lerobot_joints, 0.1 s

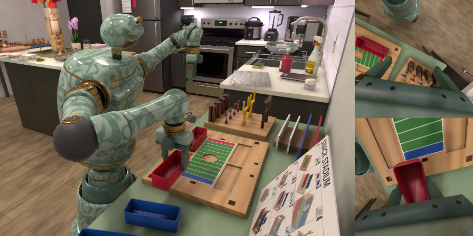R joints 116 65 -98 130 -119 108 -44, 417 -268 106, 1 0 -100, 96 -29 1, 57. L joints 142 60 -97 124 164 -125 110, 391 248 252, 0 0 -100, 0 100 0, 110. Torso joints 210. Base. Camera 564 -907 566, -19 89 -41, 98 21 0
{"right_j1.pos": 116.5, "right_j2.pos": 65.4, "right_j3.pos": -98.1, "right_j4.pos": 129.7, "right_j5.pos": -119.3, "right_j6.pos": 108.0, "right_j7.pos": -43.7, "right_grip.pos": 52, "left_j1.pos": 142.0, "left_j2.pos": 59.5, "left_j3.pos": -97.2, "left_j4.pos": 124.5, "left_j5.pos": 163.8, "left_j6.pos": -124.5, "left_j7.pos": 110.1, "left_grip.pos": 100, "t1.pos": 209.6, "forward.pos": 0.0, "left.pos": 0.0, "turn_left.pos": 0.0}

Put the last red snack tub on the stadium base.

{"right_j1.pos": 115.3, "right_j2.pos": 54.8, "right_j3.pos": -96.5, "right_j4.pos": 130.6, "right_j5.pos": -117.4, "right_j6.pos": 105.8, "right_j7.pos": -31.7, "right_grip.pos": 50, "left_j1.pos": 142.1, "left_j2.pos": 59.6, "left_j3.pos": -97.2, "left_j4.pos": 124.5, "left_j5.pos": 164.0, "left_j6.pos": -124.6, "left_j7.pos": 110.1, "left_grip.pos": 100, "t1.pos": 209.1, "forward.pos": -0.1, "left.pos": -0.2, "turn_left.pos": 0.0}
